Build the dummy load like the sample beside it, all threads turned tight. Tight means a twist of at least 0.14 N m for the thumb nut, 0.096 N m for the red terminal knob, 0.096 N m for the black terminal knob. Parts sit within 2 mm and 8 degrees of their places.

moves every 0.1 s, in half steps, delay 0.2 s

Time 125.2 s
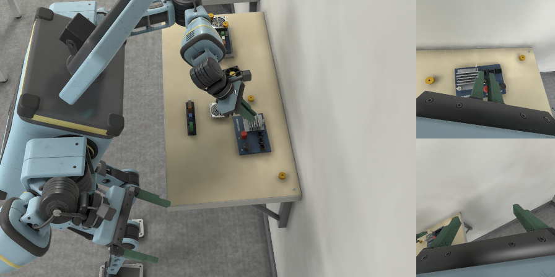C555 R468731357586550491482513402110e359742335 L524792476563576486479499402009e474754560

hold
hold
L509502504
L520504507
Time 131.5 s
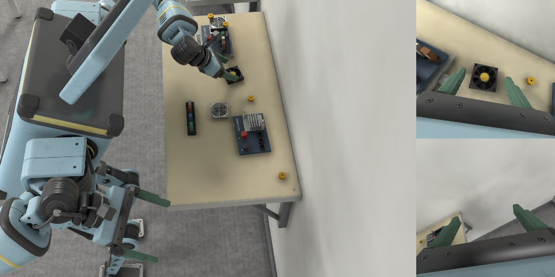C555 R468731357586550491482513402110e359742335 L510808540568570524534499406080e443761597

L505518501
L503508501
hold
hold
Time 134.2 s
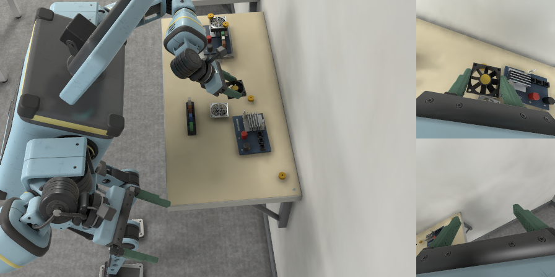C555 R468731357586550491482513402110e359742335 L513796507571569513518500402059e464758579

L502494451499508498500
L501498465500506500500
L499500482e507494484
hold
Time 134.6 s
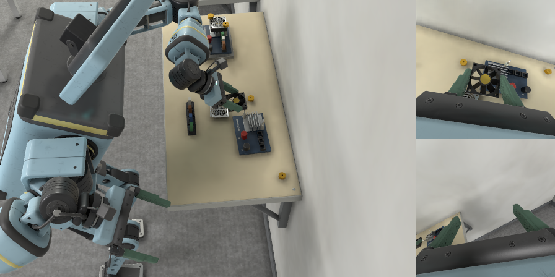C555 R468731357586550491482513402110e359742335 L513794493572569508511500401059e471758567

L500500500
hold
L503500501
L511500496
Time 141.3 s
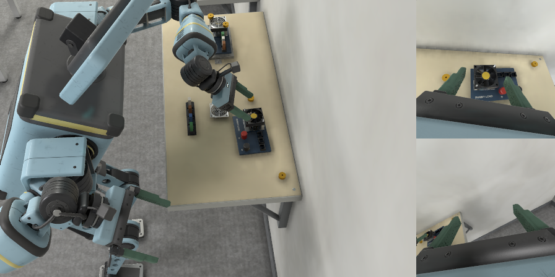C555 R468731357586550491482513402110e359742335 L521793488573567485480500402080e468755573

L482496513499536498500e457500557
L480500514498534497500e456498553
L480502514498534497500
L478500515499536498500
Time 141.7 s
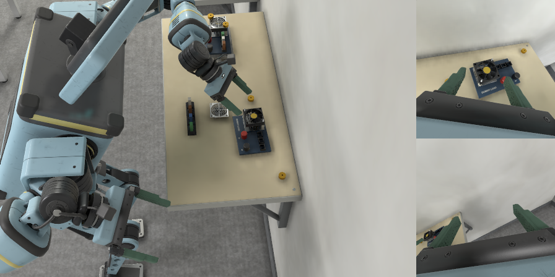C555 R468731357586550491482513402110e359742335 L518792491568565468457500409080e461755582

L479500516499536498500
L479504516497534499500
L481504515497534499500
L479504516498536497500e463482528
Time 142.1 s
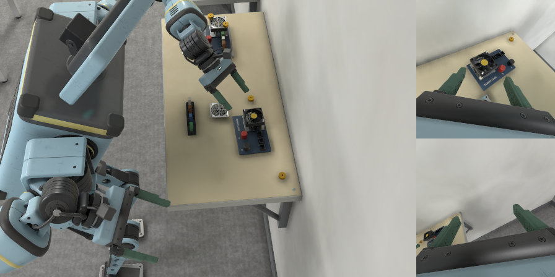C555 R468731357586550491482513402110e359742335 L513792494558564450435500424080e451754592

L479506516498536497500
L479506516497534499500
L479508516497534499500
L477508516497536499500
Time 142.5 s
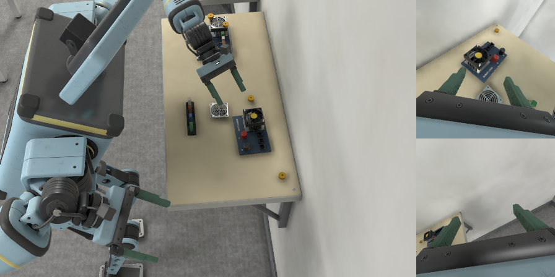C555 R468731357586550491482513402110e359742335 L508793498545561435418500443080e443751598

L477508516497536499500
L477510516496536498500
L478510515496536498500
L478510515497534499500
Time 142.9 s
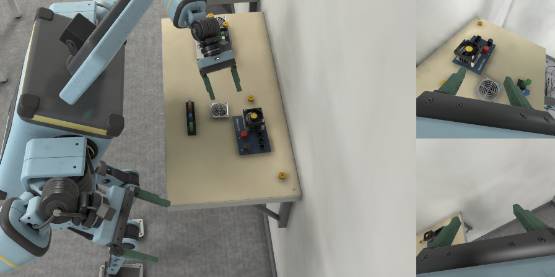C555 R468731357586550491482513402110e359742335 L503795502525559423405500469080e438755601

L482508513497530499500
L484508512497524499500
L488508507497518499500
L491506505498514501500
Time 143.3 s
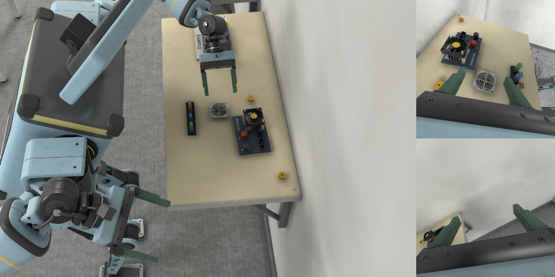C555 R468731357586550491482513402110e359742335 L500797505509558419401500488080e437758601

hold
hold
hold
L501512493e505496497
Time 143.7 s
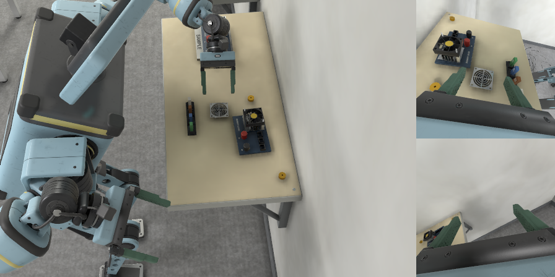C555 R468731357586550491482513402110e359742335 L499798506503557418400500497080e438760601

L501526486
L501534481
L500538479
L502536478
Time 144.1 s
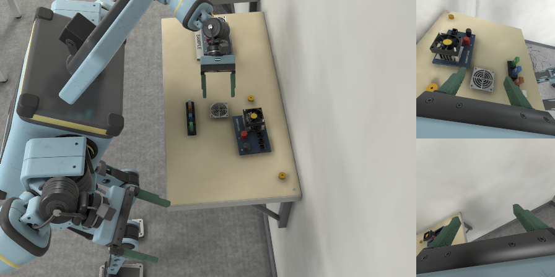C555 R468731357586550491482513402110e359741335 L499802504503557418400500497080e439760600

L502534483502500499500
L500526488
L501518493500500500500
hold
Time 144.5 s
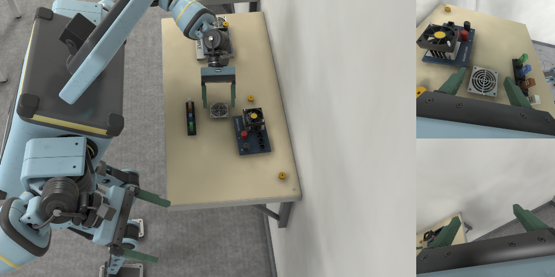C555 R468731357586550491482513402110e359741335 L499810500503558418400500497080e442764598

L500502500
L500500500500500500460
L500500500500500500460
L500500500500500500460
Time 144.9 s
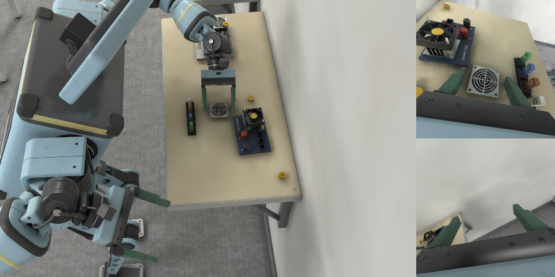C555 R468731357586550491482513402110e359741335 L499811499503558418400500497078e443765597

L500500500500500500460
L500500500500500500490
L500500500500500500490
L500500500500500500490
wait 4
L500490500
L500476500
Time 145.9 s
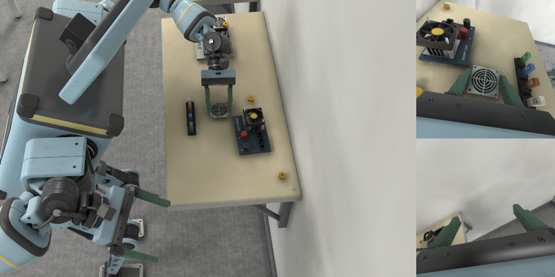C555 R468731357586550491482513402110e359741335 L499811499503558418400500497059e443765597

L509464495500498500500
L519458489500496500500
L530454480500494500500
L541454475500492500500
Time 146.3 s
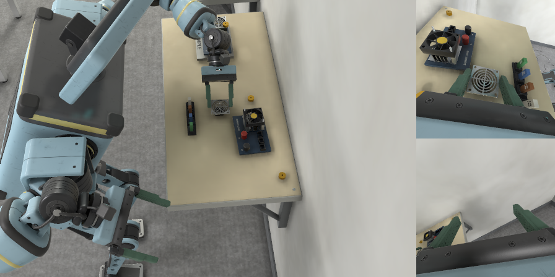C555 R468731357586550491482513402110e359741335 L500805498503557418400500496059e443763597

L542464474500490500500e532476479
L539474475500492500500
L530482480500494500500
L522490485
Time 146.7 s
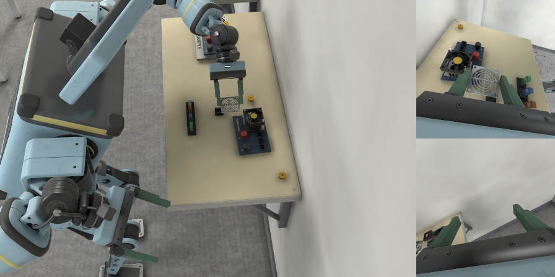C555 R468731357586550491482513402110e359742335 L508797493508558419401500490059e449759593

L512496493499498498500
hold
hold
hold
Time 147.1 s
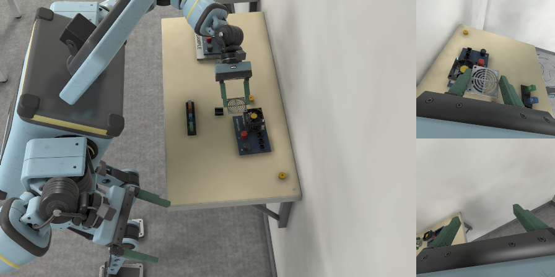C555 R468731357586550491482513402110e359742335 L513794491510557419401500487059e453757590

L510502494
L522504490
L530504488
L533504486
L535504485
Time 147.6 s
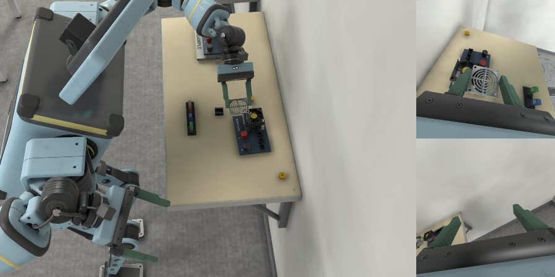C555 R468731357586550491482513402110e359742335 L515795489510557419401500488059e454758589

L533506486
L530506488
L524504489502498499500
L515504494
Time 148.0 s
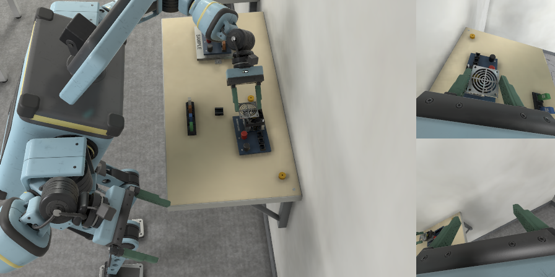C555 R468731357586550491482513402110e359742335 L522796486510557419401500488059e460759583

L508504498
L503506498
L502508499
L500512500
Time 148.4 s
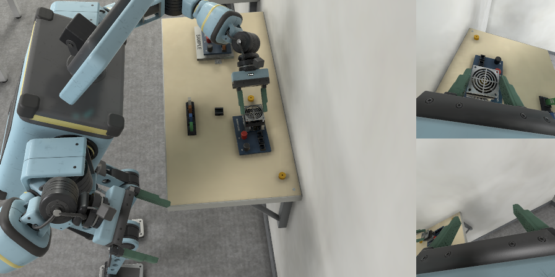C555 R468731357586550491482513402110e359742335 L526797485511558419401501487059e462760580

L500512500
hold
L501502502
hold
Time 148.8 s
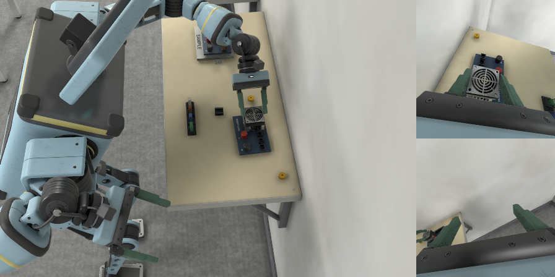C555 R468731357586550491482513402110e359742335 L526799484511558419401501487059e462761580

hold
L500504500
L500506500
hold
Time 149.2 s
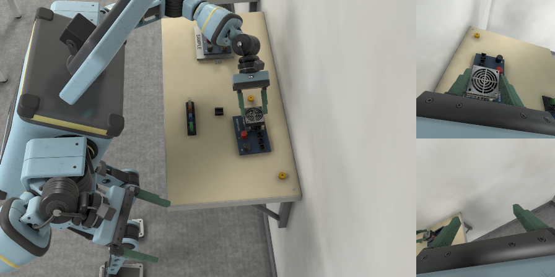C555 R468731357586550491482513402110e359742335 L526799485511558419401501487059e462761580

L500502500500500500510
L500502500500500500509
hold
hold
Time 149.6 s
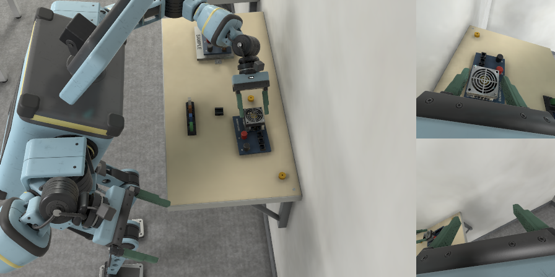C555 R468731357586550491482513402110e359742335 L526800485511558419401501487069e462762580

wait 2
R500500500500500500460 L498492508
R500500500500500500460 L497482520
R500500500500500500460 L494476533
R500500500500500500460 L489474545
R500500500500500500460 L486474563e468484537
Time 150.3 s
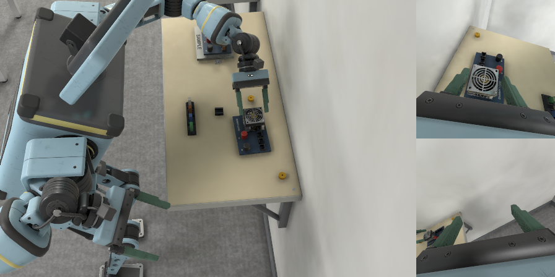C555 R468731357586550491482513402095e359742335 L526798487511558419401501487068e461761581

R500500500500500500470 L482476577e461486541
L480476585e452490546
L479480588e452494541
L478482591e451492539
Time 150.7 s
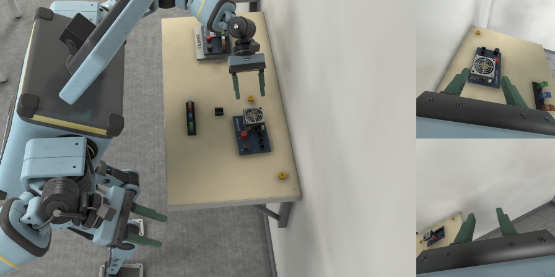C555 R468731357586550491482513402037e359741335 L523793500511558419401501487068e454758589

L477484589
L478488586
L479488581
R500500500 L482494570
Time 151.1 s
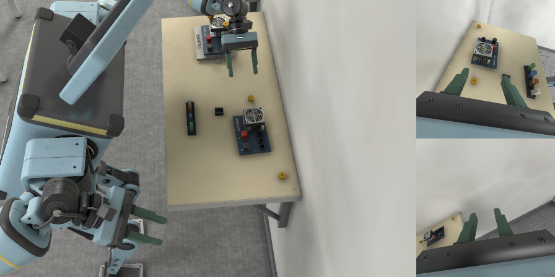C555 R468731357586550491482513402036e359742335 L518789520511558419401501486068e442757598

L487498558
L492500542
L494502529
L496502514
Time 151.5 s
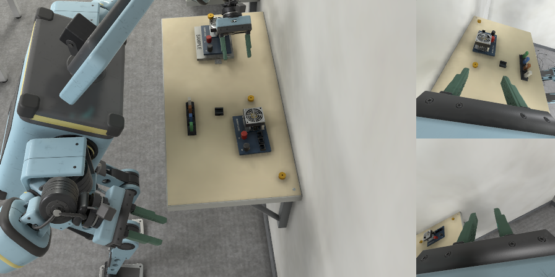C555 R468731357586550491482513402036e359742335 L514787536511558419401501487068e434756603

hold
L500500500
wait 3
R506496499501500497500
R512492498501500495500
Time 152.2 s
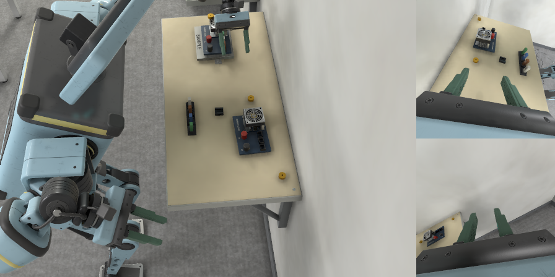C555 R468731357586550491482513402036e359742335 L513787540511558419401500487068e432756604

R518490499502500492500
R522486499502502487500
R527482499503502485500e518506487
R531480498503500485500e527508482
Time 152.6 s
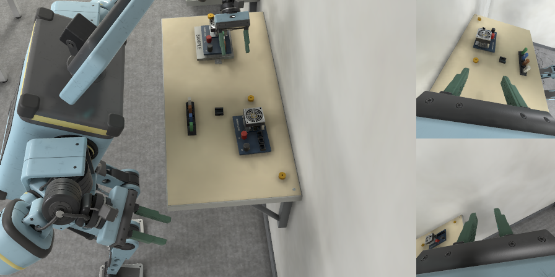C555 R471729357588546492483515403036e360742334 L514787540511558419401500487068e432756604

R537476500505498481500
R541472504505498476500
R543468508505496476500
R545466511506494474500
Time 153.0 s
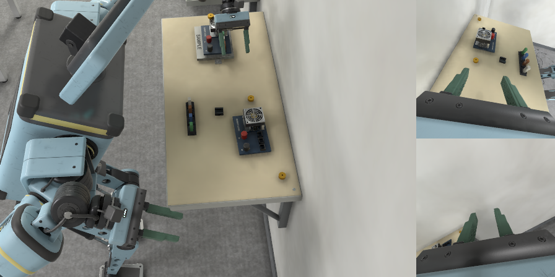C555 R478724356594534493485521403036e365743331 L514787540511558419401500487068e432756604

R547464517506492471500
R546462524506490471500
R546460532506486471500
R543460540506482471500
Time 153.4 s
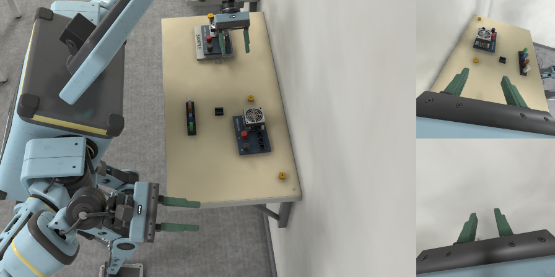C555 R488716360599514499495527404036e373744327 L513787540511558419401500487068e432756604

R539462549506478471500
R536464560506476471500
R531468570505472472500
R524472578503468473500e556504489
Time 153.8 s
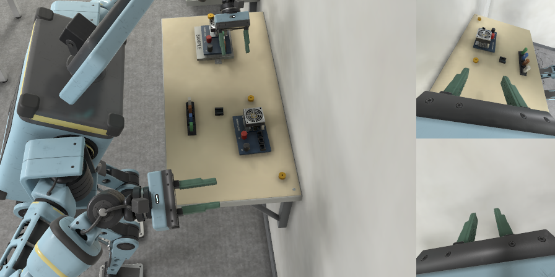C555 R498708369599492514516531406036e385746322 L513787540511558419401500487068e432756604

R516478585501464474500e556500493
R510488594499460478500
R502498600496458481500
R493508605492456486500
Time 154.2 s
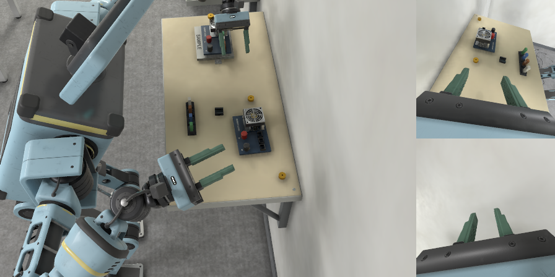C555 R503702387589473538545526414036e398747320 L513787540511558419401500487068e432756604

R486518609489454488500
R479530609485454490500
R472542608483454494500
R467552604480454497500
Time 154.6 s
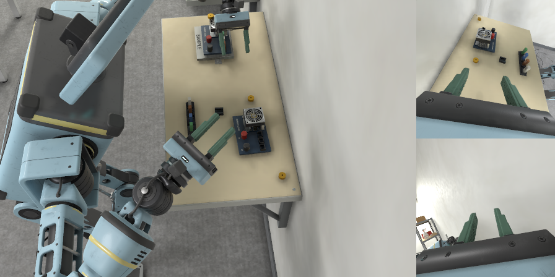C555 R501705411567469567573515434036e413748320 L513787540511558419401500487068e432756604

R463564597477456499500e560498512
R461572589472458500500e559496515
R460580580469462502500e558500517 Le502500499
R462586570465464504500e558498520
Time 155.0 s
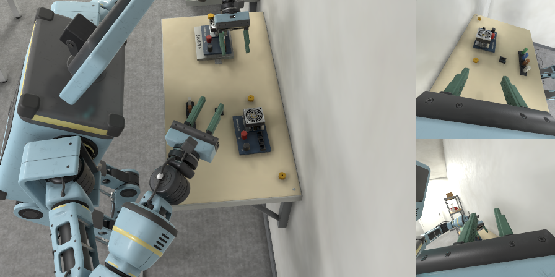C555 R493718434540481590592505460036e427748322 L514788540511558419401500487068e432756604

R463590560464468505500e551496521
R467590551465472504500e550498522
R469590543465476504500e548498523
R473588534464480502500e543496524 Le500496500
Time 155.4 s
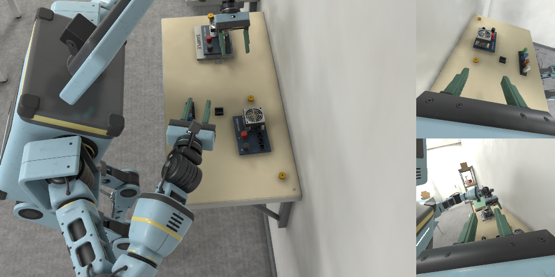C555 R485737449515506599599501485036e440748327 L514787540511558419401500487068e432757604

R479582524464484502500e539492524
R482578517466486501500e536496523
R486574512468488500500e534496524
R491568508470492501500e529498518
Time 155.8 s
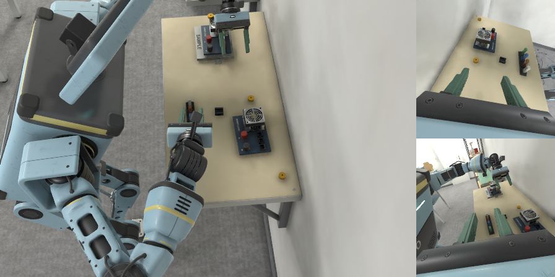C555 R480756456500532595600501499036e450747332 L514787540511558419401500487068e432756604

R493558504474494499500
R496550500476496498500
R497540499480496497500 L500496500500500500500
R499536498483498498500
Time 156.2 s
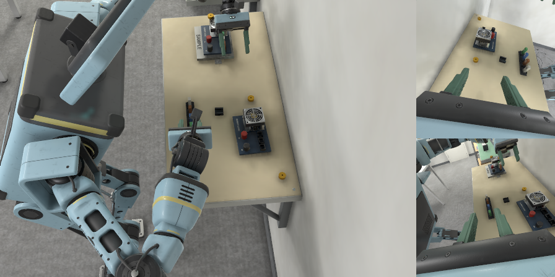C555 R478770457495552586600501505036e456747336 L514788540511558419401500487068e433756604

R500528500486498499500
R500520500490498499500
R500512500495500499500
hold
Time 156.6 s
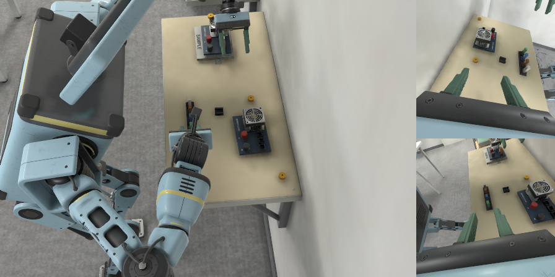C555 R478777457494562579600500507036e460745339 L513787540511558419401500487068e433756604

hold
R500502500
R500508509
R499514519
R498522529
